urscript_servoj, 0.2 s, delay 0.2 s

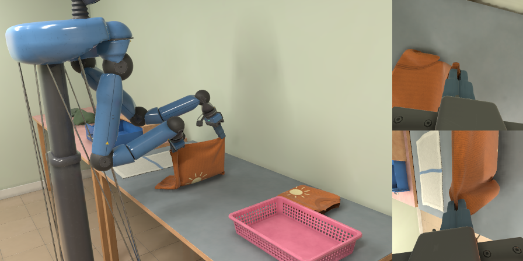R joints 10 -21 134 46 -96 1, 353 -102 224, 30 68 -67, 13 -73 -68, 4. L joints -32 34 76 -8 -87 31, 631 -94 229, 40 -9 -91, -2 -100 9, 4. Torso joints 773. Base. Camera -470 -1626 759, 51 82 -25, 84 -54 -6
servoj([0.1823, -0.3731, 2.3390, 0.8114, -1.6726, 0.0235]) # right
rq_move(244) # right
servoj([-0.5600, 0.5976, 1.3235, -0.1367, -1.5208, 0.5371]) # left
rq_move(244) # left
set_torso([0.773])
set_base([0.000, 0.000, 0.0000])

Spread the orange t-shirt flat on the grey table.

servoj([0.0391, -0.3909, 2.3510, 0.7623, -1.5731, 0.1125]) # right
rq_move(255) # right
servoj([-0.5131, 0.5477, 1.4097, -0.1207, -1.5528, 0.4882]) # left
rq_move(240) # left
set_base([0.001, -0.029, 0.0001])
